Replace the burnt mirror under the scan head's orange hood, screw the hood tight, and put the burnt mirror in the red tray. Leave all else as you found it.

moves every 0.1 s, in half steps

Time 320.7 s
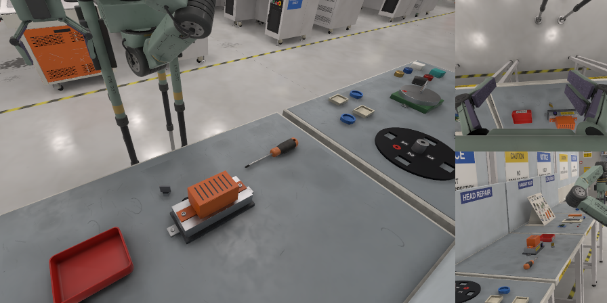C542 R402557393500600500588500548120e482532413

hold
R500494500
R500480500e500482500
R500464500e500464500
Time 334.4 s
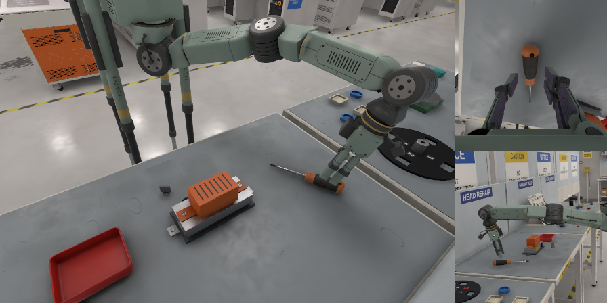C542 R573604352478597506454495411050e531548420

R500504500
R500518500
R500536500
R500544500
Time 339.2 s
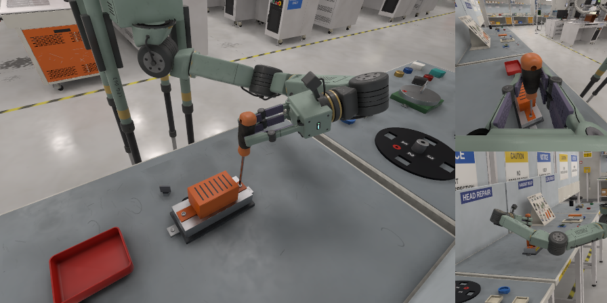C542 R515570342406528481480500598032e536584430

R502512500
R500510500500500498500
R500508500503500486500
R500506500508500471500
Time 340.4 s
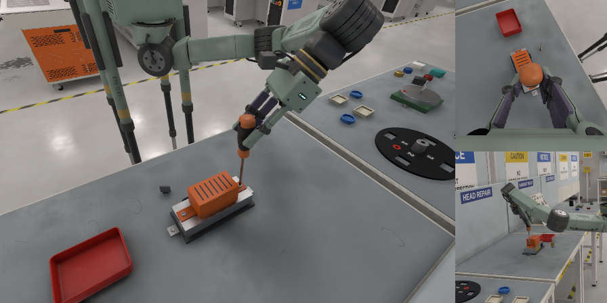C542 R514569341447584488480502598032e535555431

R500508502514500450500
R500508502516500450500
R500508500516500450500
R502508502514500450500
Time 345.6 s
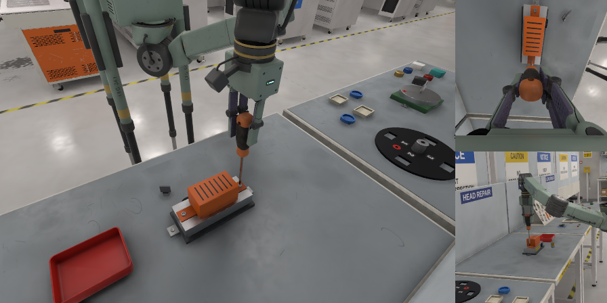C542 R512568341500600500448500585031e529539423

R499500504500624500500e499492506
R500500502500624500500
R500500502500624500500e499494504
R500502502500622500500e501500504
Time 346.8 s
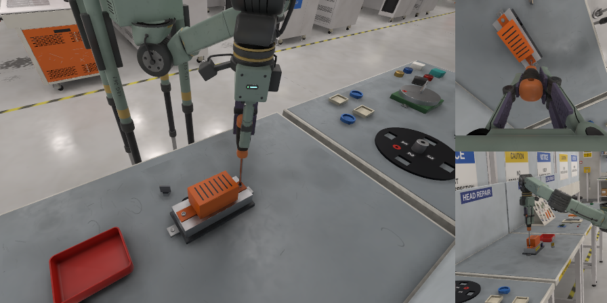C542 R512569341500600500491500600031e526532427

R503506496500372500500e496490501
R503506496500374500500e500498500
R504506499500374500500e504508499
R504506499500372500500
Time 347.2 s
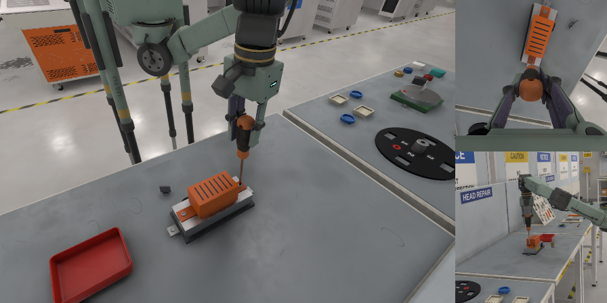C542 R512569341500600500418500558031e526530427

R504506499500372500500e502504500
R504506501502372500500e504508499
R502506500500374500500e504508499
R502506502500374500500e502502502
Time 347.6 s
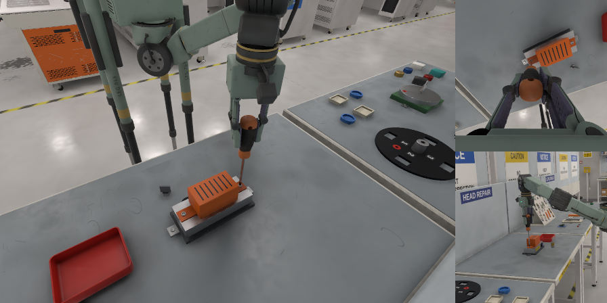C542 R513569341500600500404500473031e526530427

R502506502500372500500e502502502
R502506502502374500500e502502502
R502506502502374500500e500500502
R500506502502374500500e504508501
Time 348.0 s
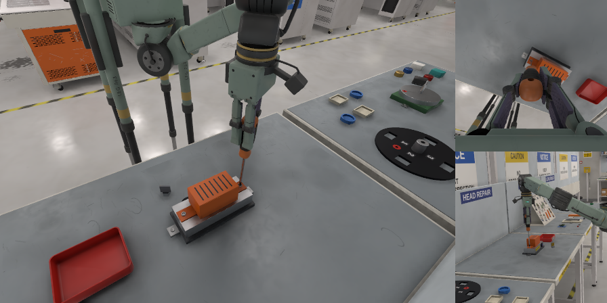C542 R513569341500600500458500409031e526530428

R500506502500374500500e502502502
R500506502500372500500e499496504
R500506502500374502500e504504503
R500506500500374502500e502500502
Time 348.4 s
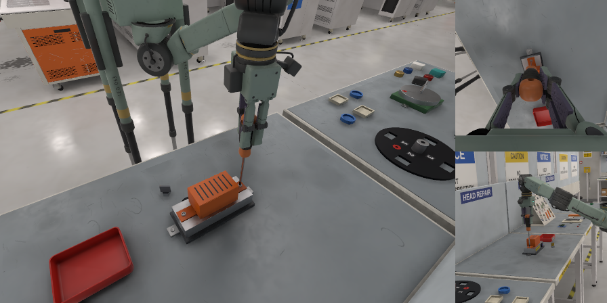C542 R513569342500600500543500410031e526530429

R498506500500384500500
R498506500500422500500
R500506500500468500500
hold
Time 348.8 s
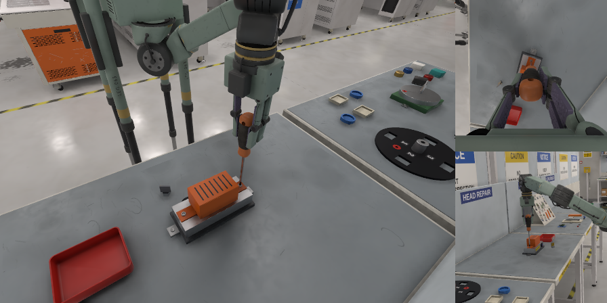C542 R513569342500600500578500437031e524527429

hold
R500498500
R500490500500506500500
R502488500500546500500
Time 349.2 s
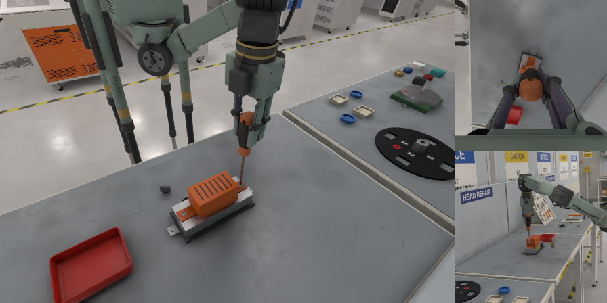C542 R513568342500600500575500434031e524526429

R502494498500592500500
R503500496500616500500e519544483
R501500496500624500500
R500500498500624500500
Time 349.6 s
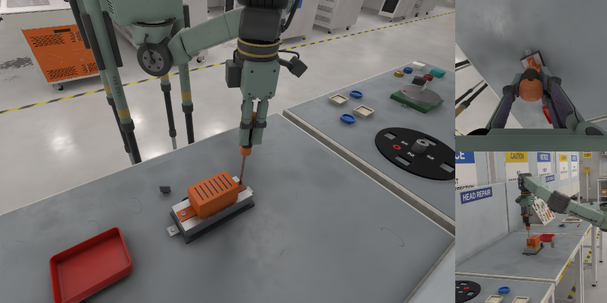C542 R513568341500600500503500400031e527534427

R500500498500624500500
R501500496500622500500e505522487
R499500496500624500500e500506492
R496500497500622500500
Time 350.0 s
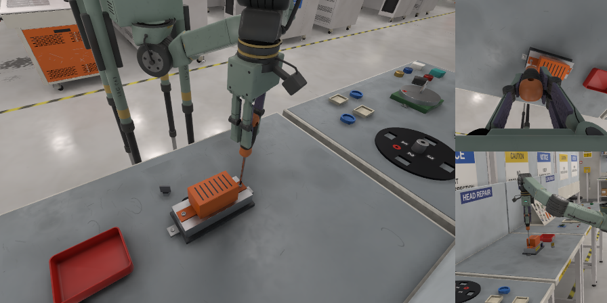C542 R513568341500600500426500433031e529538424

R496498499500624500500e498494500
R498500500500622500500
R498498500500620500500e498494502
R496500499500622502500e500502498
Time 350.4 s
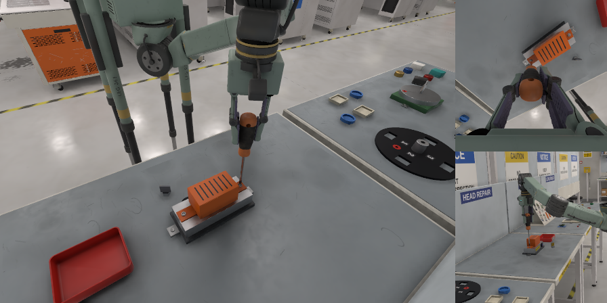C542 R513568341500600500401500512031e529538424

R496500499500622500500e498496500
R498500500500624500500e500500500
R498500502500622500500e500500500
R497500504500624500500e500496502
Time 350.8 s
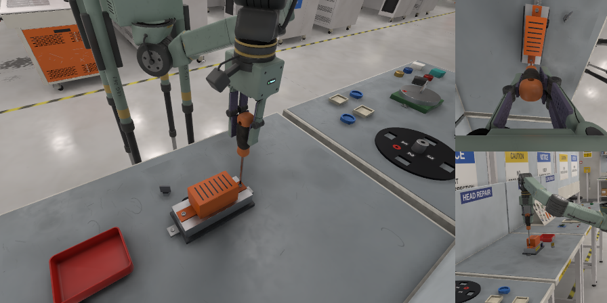C542 R512568341500600500446500584031e528538424

R497500504500624500500e502500502
R500498502500622500500e499496504
R500500502500622502500
R501502504500624500500e499498504
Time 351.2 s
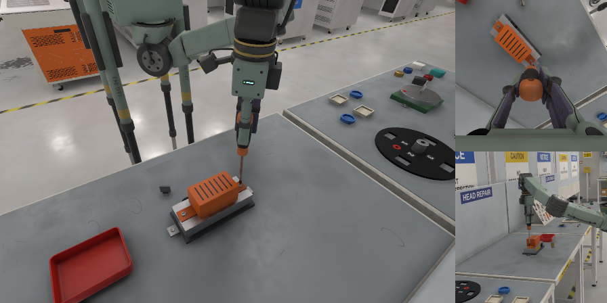C542 R512568341500600500529500596031e529539424

R502504502500616500500e501500504
R502508502500576500500
R498514500500524500500
R498512498500458500500
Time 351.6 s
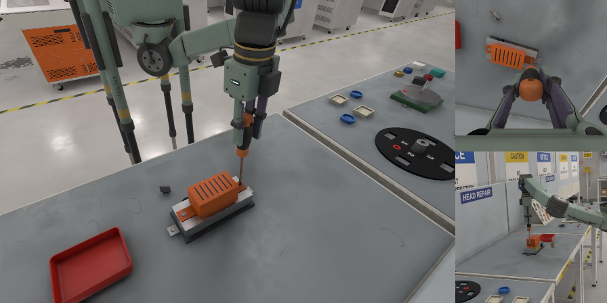C542 R512569342500600500564500576031e529539425

R498506498500408500500
R501506496502378500500
R501506496502376500500e491478504
R502506498500374500500
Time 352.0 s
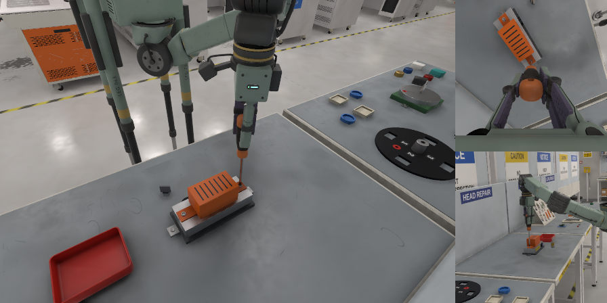C542 R512569341500600500489500599031e527534426

R502506498500372500500
R502506498500372500500e490478508
R502506498502372500500e495490503
R504506499502374500500e500498500
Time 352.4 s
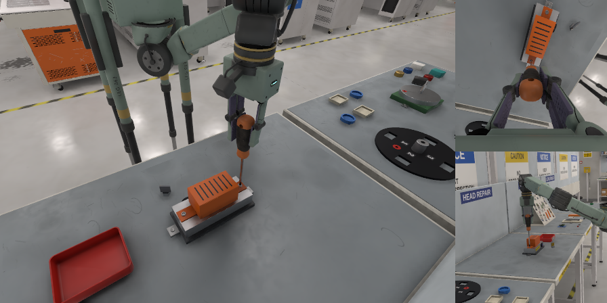C542 R512569341500600500416500555031e526530427

R504506499500376500500e500500498
R504506501500376500500e504508499
R502506500500374500500e502502502
R502506500500372500500e502504502
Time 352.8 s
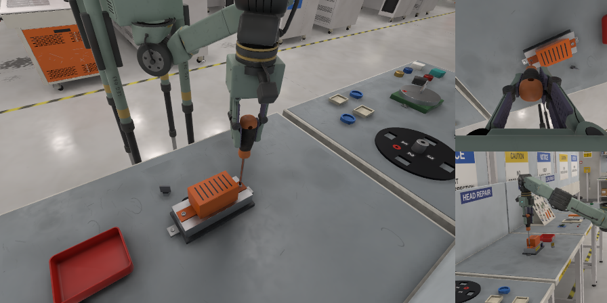C542 R513569341500600500404500471031e526530427

R502506502500374500500e499496504
R502506502500374500500e502502502
R502506502500374500500e501498504
R502506502500376500500e504508501
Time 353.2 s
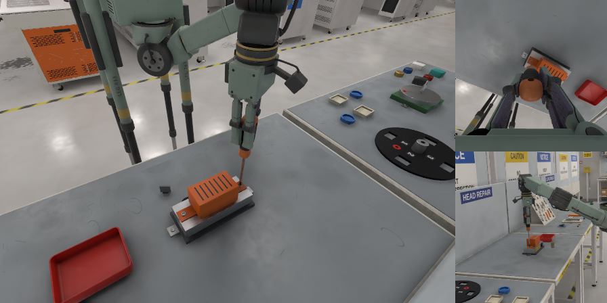C542 R513569341501600500460500408031e526530428

R500506502500376502500
R500506502500372502500e499498504
R500506502500374500500e504508499
R498506500502374500500
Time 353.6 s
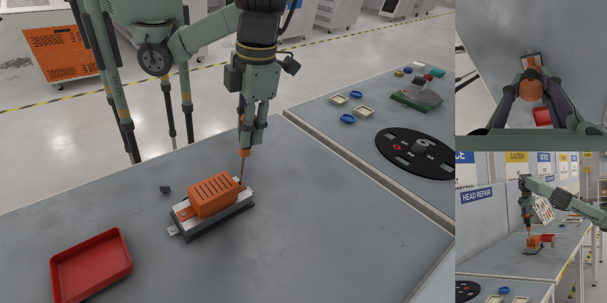C542 R513569342501600500544500410031e526530429

R498506500500382502500
R500506500500420500500
R500506500500468500500
Re504508499
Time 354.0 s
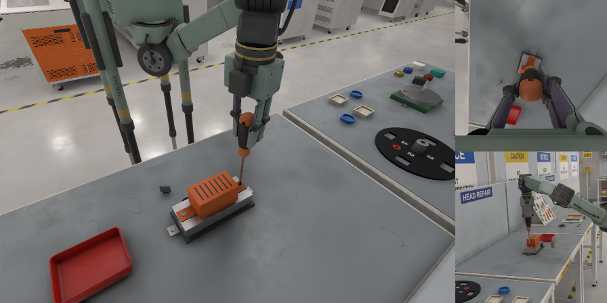C542 R513569342500600500579500439031e524526430

hold
hold
R500498500
R502490500500506500500
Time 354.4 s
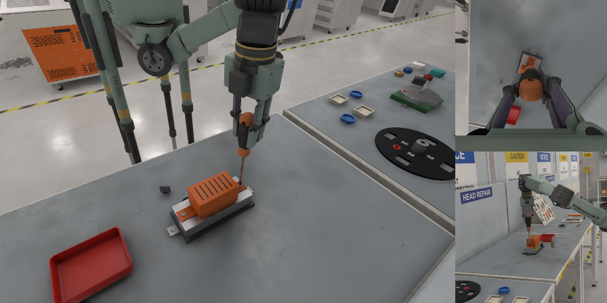C542 R513569342500600500579500439031e524526429

R502488500500546500500
R502492498500592500500
R502500498500616500500
R500502498500622500500
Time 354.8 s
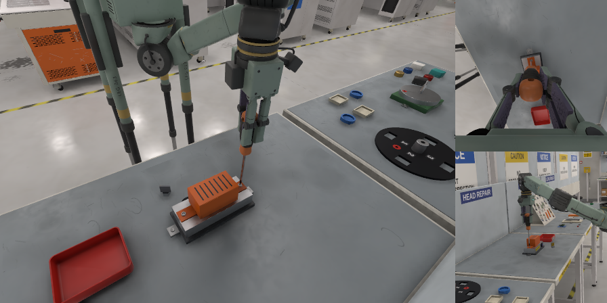C542 R513567342500600500528500404031e526531428

R500500498500622500500
R500500498500624500500
R501500496500626500500
R499500496500624500500e504514491
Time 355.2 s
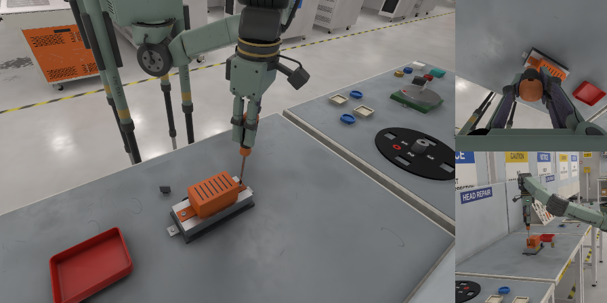C542 R513567341500600500444500417031e529537425

R498500498500626500500
R498500500500622500500e498496500
R498500500500622500500
R498498500500624500500e498492502
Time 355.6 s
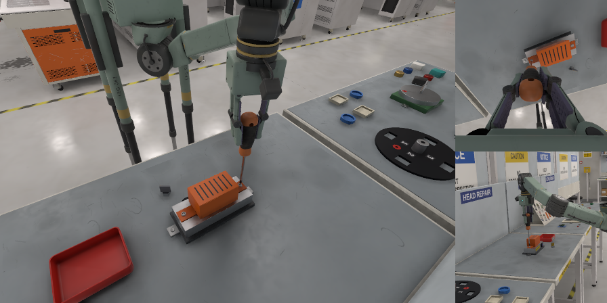C542 R513567341500600500401500489031e529538424

R496500499500624502500e500498502
R498500500500622500500e500500500
R498500500500622500500e500502500
R498500500500624500500e501504496
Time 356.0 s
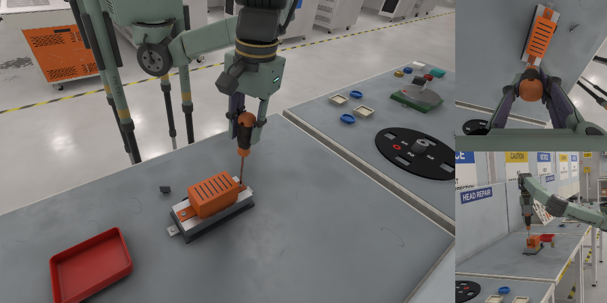C542 R512568341500600500427500569031e529538424

R498500502500622500500e497492504
R498500502500624500500
R499498504500622500500e499494506
R499500504500626500500e502502502
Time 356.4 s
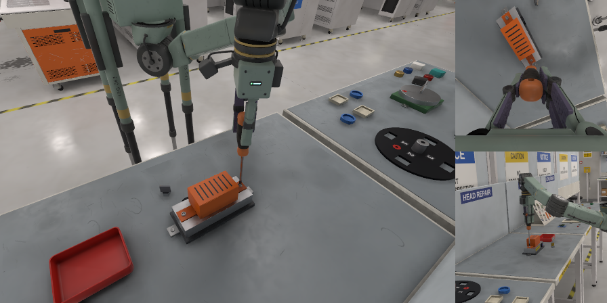C542 R512568341500600500505500600031e529538424

R499500504500626500500e499494506
R500504502500616500500e502502502
R500510500500576500500
R500514500500524500500
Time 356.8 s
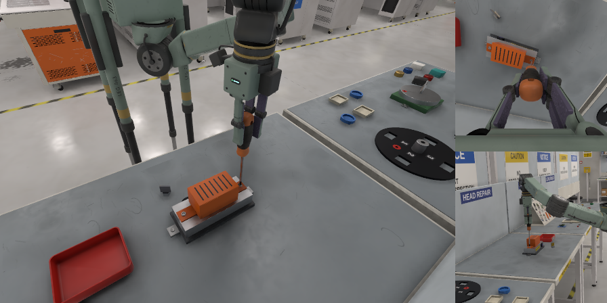C542 R512569342500600500565500576031e529538425

R500510498500458500500
R500506498500406500500
R501506496500380500500
R501506496500374500500e490476508
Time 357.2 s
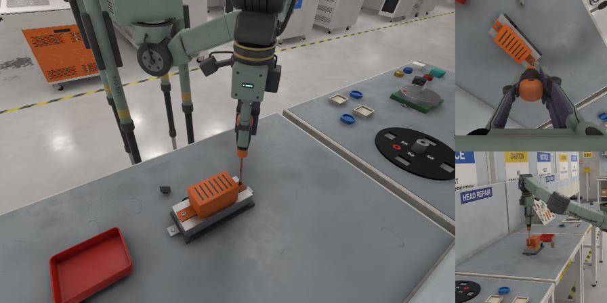C542 R512569341500600500509500600031e528535426

R503506496500374500500
R502506498500374500500
R502506498500374500500e495484507
R502506498500374500500e497492504
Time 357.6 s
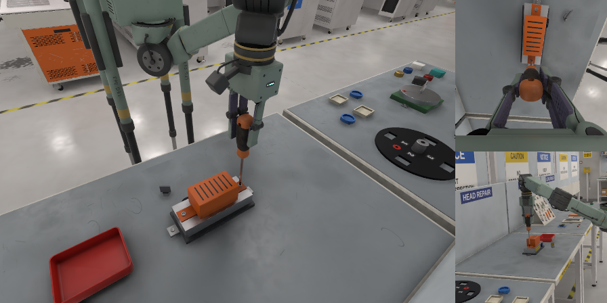C542 R512569341500600500430500572031e526530427

R504506499502374500500e502502500
R504506499500372500500e500498502
R502506500500372500500e504508501
R502506500500372500500
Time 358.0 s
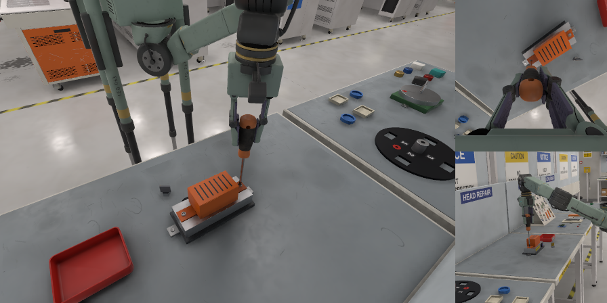C542 R513569341500600500400500492031e526530427

R502506500500374500500e504506503
R502506502500374500500
R502506502500374500500e504508501
R502506502500374500500e504506503
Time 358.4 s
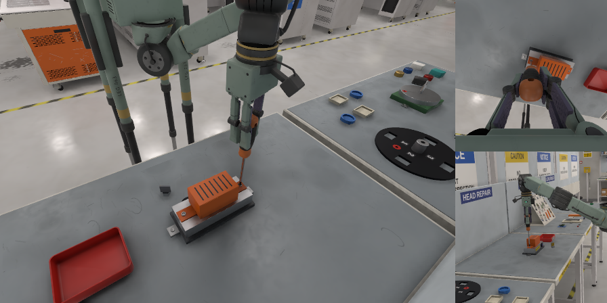C542 R513569341500600500442500419031e525529428

R500506502502374500500e505510497
R500506502500372500500e499496504
R500506502500376500500e502502502
R500506502500374502500e502502502
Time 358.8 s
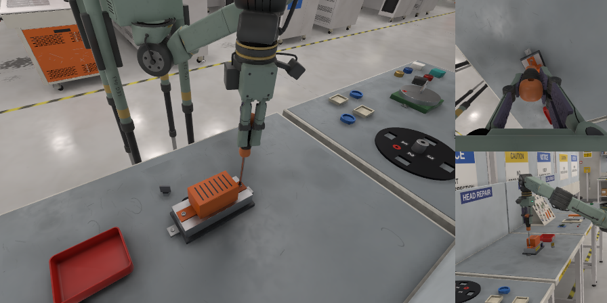C542 R513569342501600500525500403031e526530428

R500506500500374502500
R498506500500384500500e488476508
R498506500500422500500
hold
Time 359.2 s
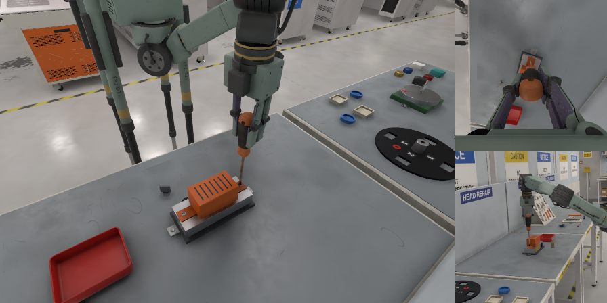C542 R513569342501600500579499438031e524526429

hold
hold
R500498500
R502490500500506500500
R502488498500546500500
